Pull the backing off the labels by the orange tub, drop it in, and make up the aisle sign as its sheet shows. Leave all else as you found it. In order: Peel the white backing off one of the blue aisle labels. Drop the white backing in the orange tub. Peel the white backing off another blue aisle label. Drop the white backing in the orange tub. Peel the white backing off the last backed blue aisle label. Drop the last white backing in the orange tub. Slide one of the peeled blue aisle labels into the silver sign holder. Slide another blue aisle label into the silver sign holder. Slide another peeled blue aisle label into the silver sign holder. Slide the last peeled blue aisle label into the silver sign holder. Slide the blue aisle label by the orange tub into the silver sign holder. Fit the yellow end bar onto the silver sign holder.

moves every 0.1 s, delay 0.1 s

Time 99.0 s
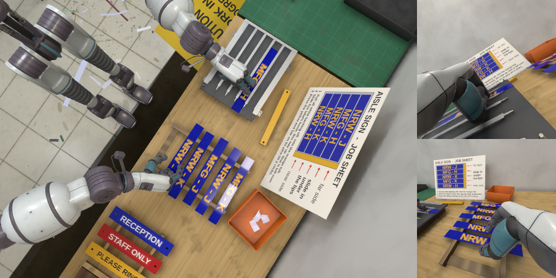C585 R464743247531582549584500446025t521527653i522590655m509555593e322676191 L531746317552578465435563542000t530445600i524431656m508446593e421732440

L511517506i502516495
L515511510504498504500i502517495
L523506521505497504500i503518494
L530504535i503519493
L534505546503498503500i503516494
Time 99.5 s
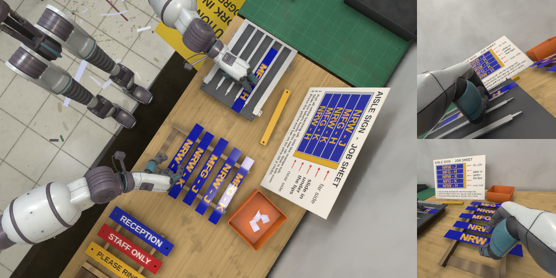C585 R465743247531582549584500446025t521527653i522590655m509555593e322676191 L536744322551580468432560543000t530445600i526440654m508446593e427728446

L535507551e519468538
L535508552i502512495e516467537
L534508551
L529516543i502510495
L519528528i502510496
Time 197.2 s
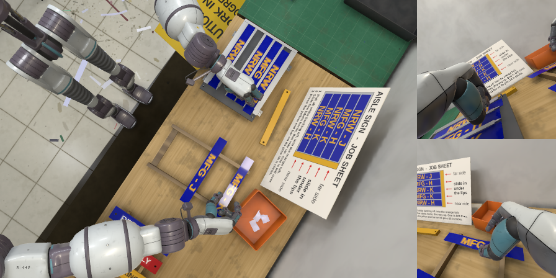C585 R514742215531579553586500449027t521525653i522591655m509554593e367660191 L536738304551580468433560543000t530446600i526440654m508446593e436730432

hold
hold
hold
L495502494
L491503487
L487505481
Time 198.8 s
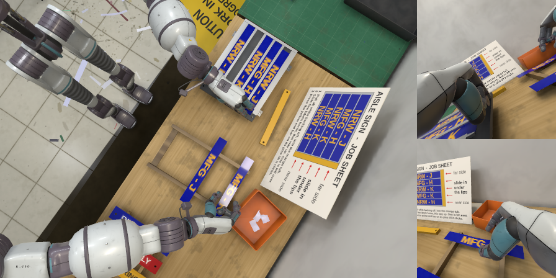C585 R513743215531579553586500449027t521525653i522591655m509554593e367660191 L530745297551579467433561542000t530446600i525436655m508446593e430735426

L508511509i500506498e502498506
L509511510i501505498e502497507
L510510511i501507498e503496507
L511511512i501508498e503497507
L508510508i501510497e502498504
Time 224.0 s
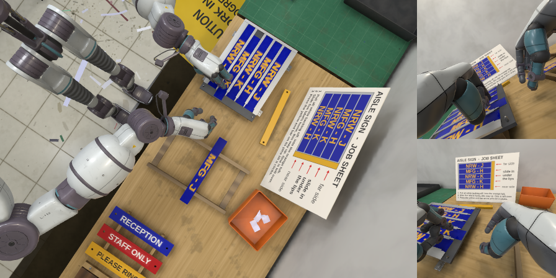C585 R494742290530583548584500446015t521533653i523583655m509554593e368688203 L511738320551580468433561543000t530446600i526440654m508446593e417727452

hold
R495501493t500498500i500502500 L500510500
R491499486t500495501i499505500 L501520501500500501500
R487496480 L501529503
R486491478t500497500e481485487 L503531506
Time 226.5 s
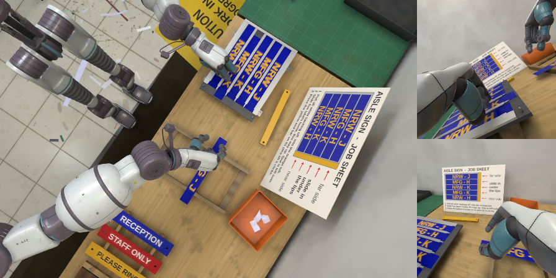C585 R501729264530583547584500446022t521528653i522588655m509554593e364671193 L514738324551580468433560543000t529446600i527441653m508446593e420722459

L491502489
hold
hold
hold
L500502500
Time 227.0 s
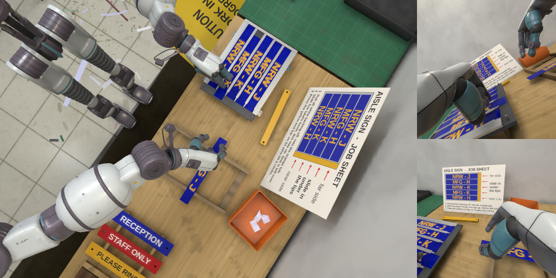C585 R501729265530583547584500446022t521528653i522588655m509554593e364671193 L511738320551580468432560543000t529446600i526441653m508446593e419726453

hold
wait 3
L495502493
L490502485
R500501500 L484505478
R500501500 L483508476e491515479
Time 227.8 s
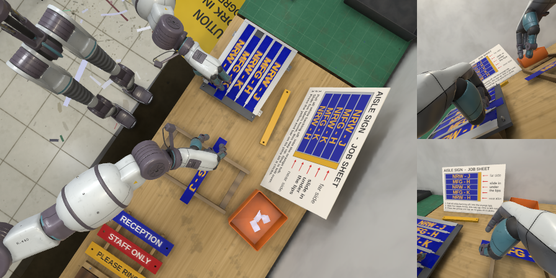C585 R501730265530583547584500446022t521528653i522588655m509554593e364671194 L508739316550580467432560543000t529446600i526441653m508446593e417729448

L488512484
L495514494
L499515501
L499512501
L499511501i500499500
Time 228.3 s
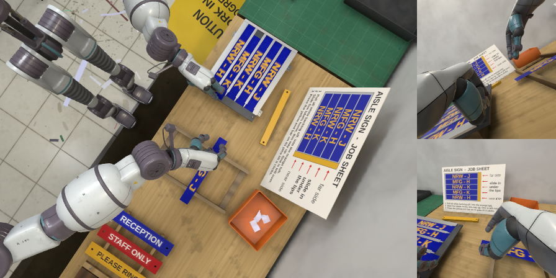C585 R501729265530583547584500446022t521528653i522588655m509554593e364671193 L504744311551580467433560543000t529446600i526441653m508446593e413733444

L499513501501500500500i500499500
L500513501i500499500
Li500502500
hold
Li501505498
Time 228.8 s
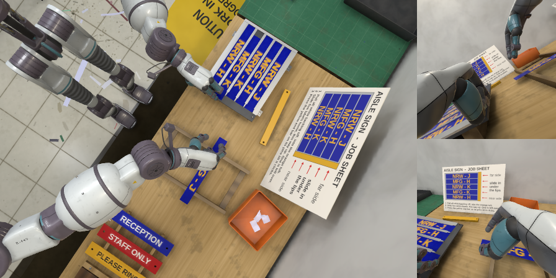C585 R501730265530583547584500446022t521528653i522588655m509554593e364672194 L503745311551579467433561543000t530446600i525436655m508446593e411733444

Li501507498
L505511501i502510497
L507511504i502511497
L508511506i501508498
L509512509i501508497
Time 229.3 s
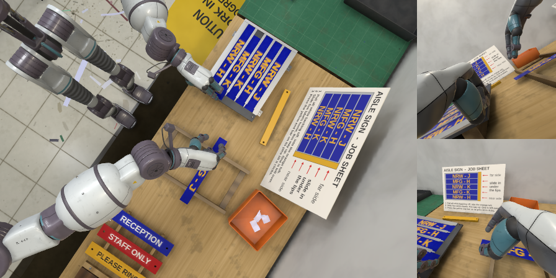C585 R501730265530583547584500446022t521528653i522588655m509554593e364672194 L504745311551579467434561543000t530446600i526437655m508446593e411732445

L510512511i501509497
L511512512i501508497
L511513512i501511496e504494508
L510513511e503495508
L509513509i501509497e502496506
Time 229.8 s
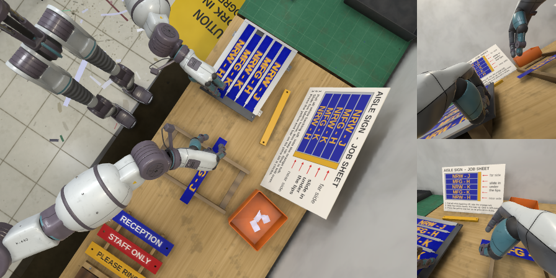C585 R501730265530583547584500446022t521528653i522588655m509554593e364671194 L506745315551579467433561543000t530446600i525438654m508446593e413730449

L507513508e500498504
Li501509497e500498503
Li502510497
Li502511496
hold
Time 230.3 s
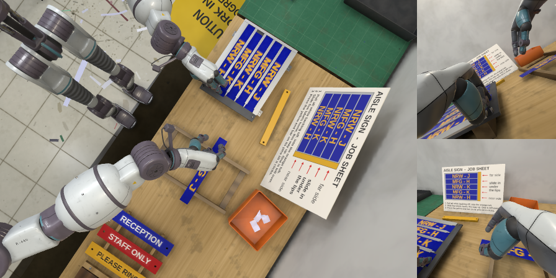C585 R501730265530583548584500446022t521528653i522588655m509554593e364671194 L507745317551579466434561543000t530446600i526438654m508446593e413729450

Li501512495
L504508502
L503502500i502513495
L499497494i502511496
L495494488i502511496
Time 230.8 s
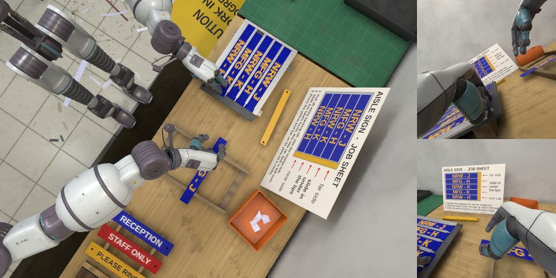C585 R501730265530583548584500446022t521528653i522588655m509554593e364672194 L508744317551579467433561543000t530446600i526440654m508446593e414729450

L493498488
L494504492i500504498
L496510498i500498501
L499513501
L500515502i500498501e495501501
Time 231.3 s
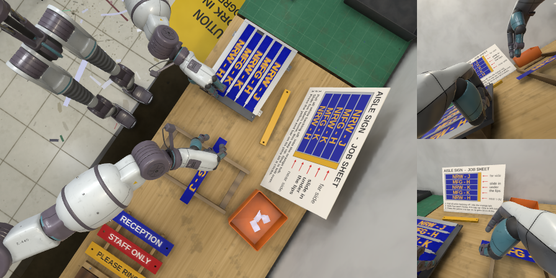C585 R501729265530583547584500446022t521528653i522588655m509554593e364671194 L505744312551580468433560543000t529447600i526442653m508446593e413732446

L500517502i499498500e495501501
L502517502e496501501
L505516503i500502499e497501501
L507516505i500499501e498500502
L509516507e498499503
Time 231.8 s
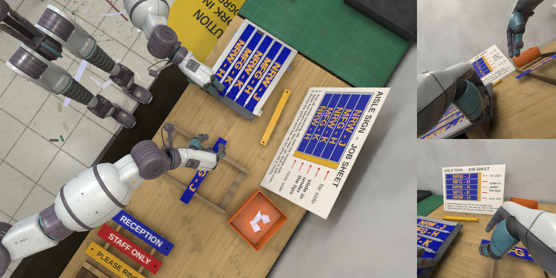C585 R501730265530583547584500446022t521528653i522588655m509554593e364672194 L504745313551579467433561543000t530444599i525435655m508446593e413731447

L510515508e498498504
L511515509t499503501i500505499e497498505
L512515511t499503502i500506498e497498505
L513515512t499504502i500508498e497498505
L510515510i501511497e496499504
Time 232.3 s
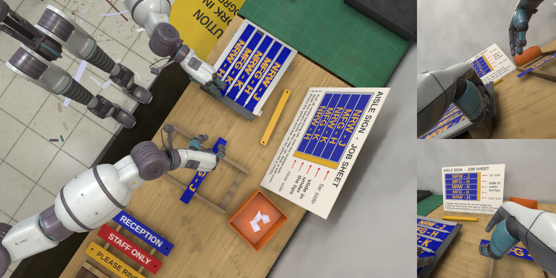C585 R500730264530583548584500446022t521528653i522588655m509554593e364672194 L506745316551580467433560543000t530445600i525432656m508446593e414729450

L508515507t500501500i501512496e497500501
Lt500499499i502513496e498500500
Li502514496
L504515504i503517494
hold
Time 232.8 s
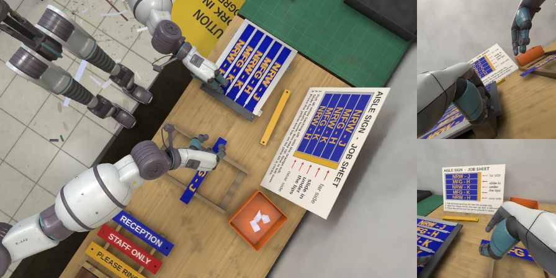C585 R501730265530583548584500446022t521528653i522588655m509554593e364671194 L508745317552579466434562543000t529446600i525434655m508446593e413729450

R504500501 L504514504
R511499505496500501500 L506509506i503521492
R521498510493499503500 L508501511i503521492
R535496519488498506500 L512491521i504521492
R545493525484498508500e569483522 L515482531i503517493
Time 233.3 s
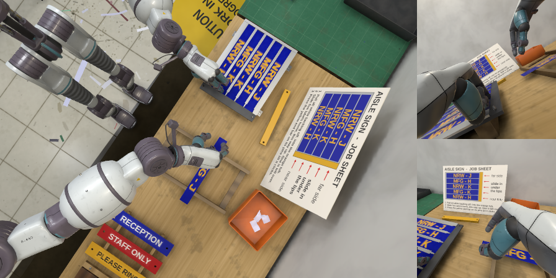C585 R506730267527586543585499447022t521528653i522588655m509554593e375670197 L509744320551579467433561543000t529446600i526443653m508446593e415726454

R549492529481498508500e577479530 L516480540
R549494529480498508500e576478537 L514483546i500502499
R548495528481498509500e573478544 L513487548i499498501
R548495528481498509500e570478550 L513488547i499498501
R548496528481498508500e566478556 L514488547i499498501
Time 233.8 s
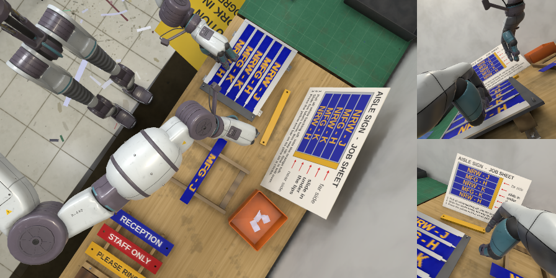C585 R530726280513598514587495452022t521528653i522588655m509554593e412659217 L516734341551580468433560543000t529447600i527444653m508446593e418708474

R548500528481498508500e561481562 L514489548i499497501
R548509527481498508500e556488567 L514489547
R546522525483498507500e548501572 L513490544
R539537519486499505500e532526567 L510493534
R531543511490500503500e516541559 L507494522500499500500
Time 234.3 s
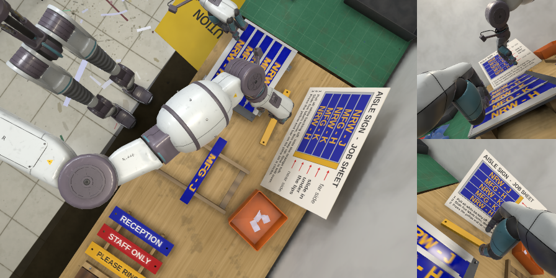C585 R553731292499599484590494457022t521528653i522588655m509554593e438657250 L523728364551580467433560543000t529446600i526440654m508446593e415690490

R519543506494500502500e508538545 L503499510
R512530502496500500500
R506514501
R501509500
R499504500499499499500
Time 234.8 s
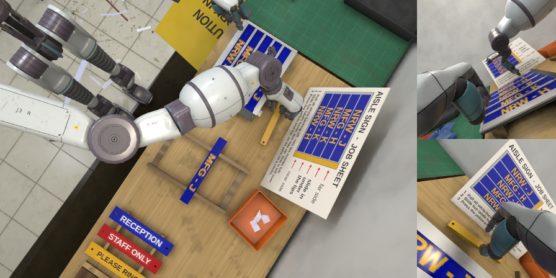C585 R561745294496597476590493457022t521528653i522588655m509554593e440667265 L524727368551580468433560543000t529446600i526440654m508446593e414688491

hold
R500503500
R500507498
R498513496
R497518495
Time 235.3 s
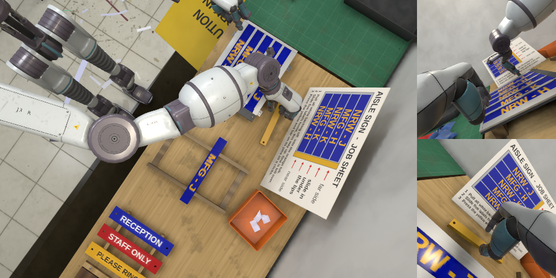C585 R561746294497597475590492458022t521528653i522588655m509554593e440669264 L524727368551580468433560543000t529446600i526440654m508446593e414688491

R497521494
R497519496
R498516497
R499512498e496512504
R500509499e495513505
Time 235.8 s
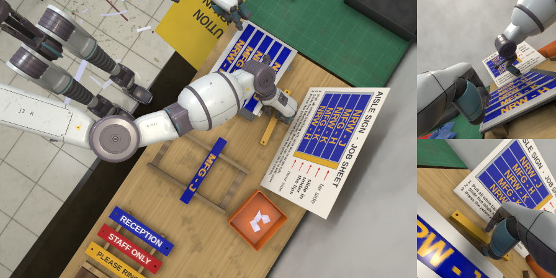C585 R560754291497597475590492458023t520528653i522588655m509554593e438673265 L524727368551580468433560543000t529446600i526440654m508446593e414688491

R499509500t501500500
R500509499
Rt503498501
Rt504497501
R500507497
